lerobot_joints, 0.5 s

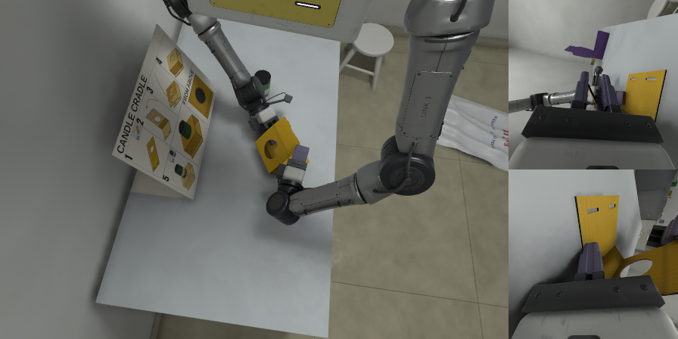R joints -36 9 -46 72 23 18 49, 6 32 15, 55 62 -56, 37 42 83, 0. L joints 24 18 -96 65 108 -106 -40, 89 118 119, -100 9 3, -3 4 -100, 18. Torso joints 623. Base. Camera 546 72 955, -41 -8 -91, -23 97 2
{"right_j1.pos": -35.8, "right_j2.pos": 8.7, "right_j3.pos": -46.1, "right_j4.pos": 71.6, "right_j5.pos": 22.9, "right_j6.pos": 17.6, "right_j7.pos": 49.1, "right_grip.pos": 0, "left_j1.pos": 24.4, "left_j2.pos": 18.0, "left_j3.pos": -96.0, "left_j4.pos": 65.4, "left_j5.pos": 108.4, "left_j6.pos": -106.0, "left_j7.pos": -40.0, "left_grip.pos": 19, "t1.pos": 623.2, "forward.pos": 0.0, "left.pos": 0.0, "turn_left.pos": 0.0}

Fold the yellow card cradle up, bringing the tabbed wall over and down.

{"right_j1.pos": -35.6, "right_j2.pos": 8.3, "right_j3.pos": -45.4, "right_j4.pos": 70.6, "right_j5.pos": 23.0, "right_j6.pos": 17.1, "right_j7.pos": 48.8, "right_grip.pos": 0, "left_j1.pos": 25.6, "left_j2.pos": 18.3, "left_j3.pos": -99.1, "left_j4.pos": 69.8, "left_j5.pos": 98.3, "left_j6.pos": -103.1, "left_j7.pos": -49.1, "left_grip.pos": 8, "t1.pos": 622.5, "forward.pos": -0.1, "left.pos": 0.0, "turn_left.pos": 0.0}
